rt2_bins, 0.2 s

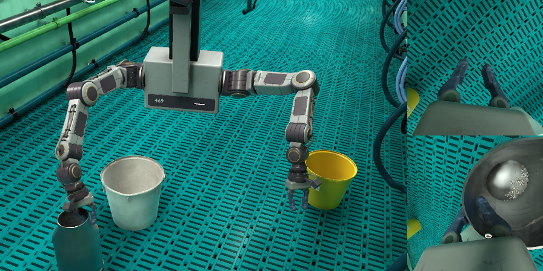R 538 -236 298, 26 38 -89, 32 -90 -30, 4. L 427 451 357, 38 13 -91, 33 -95 0, 25. Base. Camera 1509 184 1286, -84 -5 -53, -9 99 5

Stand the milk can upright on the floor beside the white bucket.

0 128 129 97 128 128 128 255 128 128 128 128 128 128 166 128 128 128
